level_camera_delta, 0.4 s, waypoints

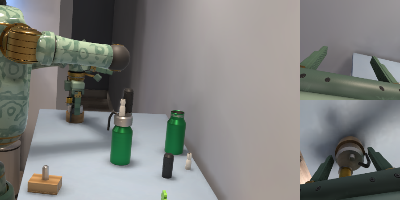R -252 546 1883, 1 100 1, 31 1 -95, 84. L -144 418 2100, 97 19 17, 17 1 -99, 106. Base. Camera 1457, 2 25 97, 100 -9 0

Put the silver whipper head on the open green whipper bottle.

R501499500500500500464 L500500500
